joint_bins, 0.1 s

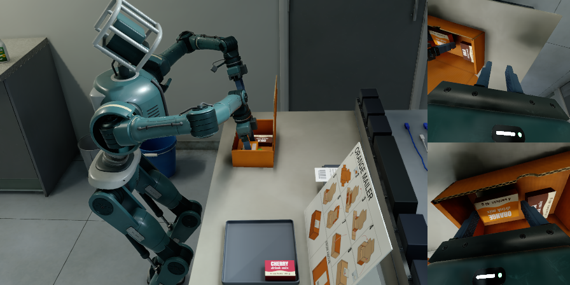R joints 102 12 -106 95 -90 74 -97, 467 6 46, 19 0 -98, 2 100 0, 91. L joints 101 73 -86 120 99 -79 44, 420 263 142, 25 -26 -93, 9 97 -24, 30. Torso joints 343. Base. Camera 596 -1465 1001, -15 83 -53, 99 13 -9

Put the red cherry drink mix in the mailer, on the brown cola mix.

132 129 131 129 132 132 127 211 128 128 128 128 128 128 128 71 128 128 128 128
